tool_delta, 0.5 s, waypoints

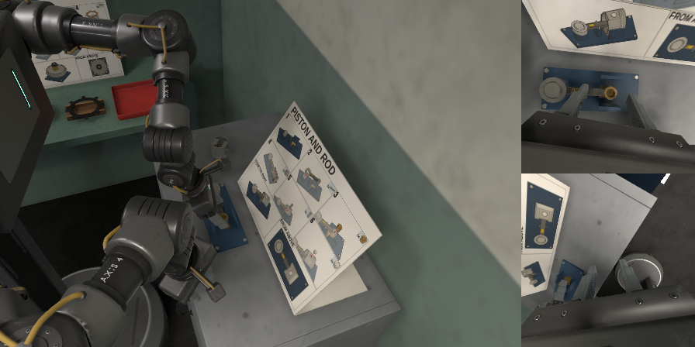R -87 764 372, 16 98 15, -47 21 -86, 40. L -68 836 607, 41 91 9, 22 0 -98, 69. Camera 898, 3 75 66, 100 -4 0

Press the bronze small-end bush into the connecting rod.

R500499500500499501500 L502471496501460486500
